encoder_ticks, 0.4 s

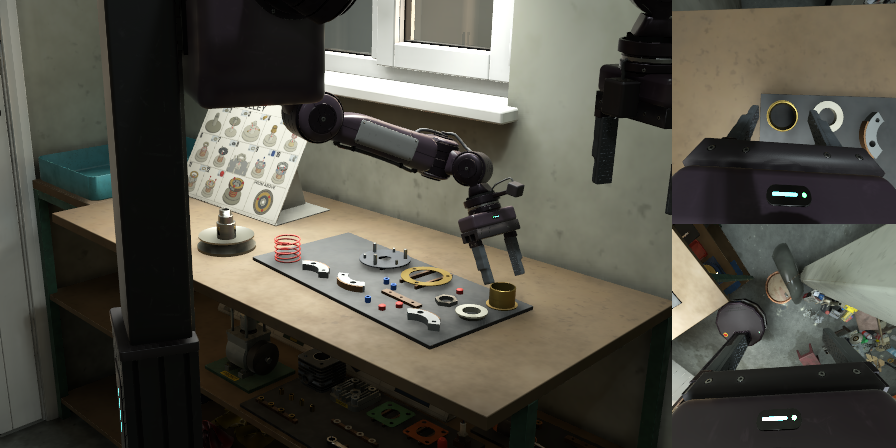R joints 147 4 125 116 31 36 148, 343 -496 1226, 0 0 -100, 0 -100 0, 110. L joints 25 3 5 47 -53 -54 -31, 560 118 873, 13 -45 -88, -96 -28 0, 71. Torso joints 940. Base. Camera -236 -1201 1466, 31 90 -31, 94 -33 0
3719,2095,3467,3372,2401,2457,3733,110,2335,2079,2104,2584,1446,1430,1696,71,940,0,0,2048

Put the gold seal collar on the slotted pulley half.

3719,2095,3467,3372,2401,2457,3733,110,2363,2086,2078,2488,1507,1490,1634,71,940,0,0,2048
